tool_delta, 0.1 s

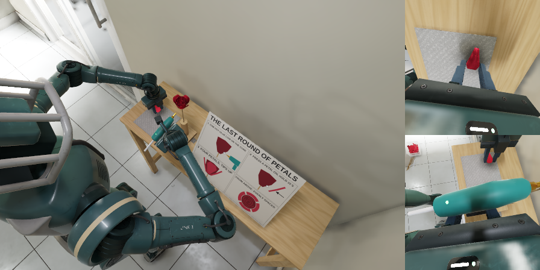R -169 907 472, -36 78 51, 65 -19 74, 44. L -234 1024 684, 0 100 2, 73 -2 68, 30. Base. Camera 1062, -1 89 46, 100 1 0

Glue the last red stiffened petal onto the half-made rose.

R501504497500500500499 L490497466488504519499 B500500500
